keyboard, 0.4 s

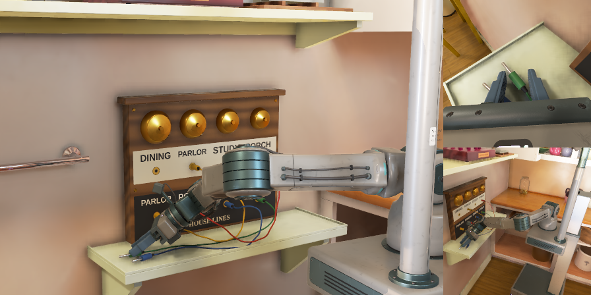R -216 530 1545, -78 63 0, 0 0 100, 34. Base. Camera 551, 0 17 99, 100 0 0

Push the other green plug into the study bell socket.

> f3 x34
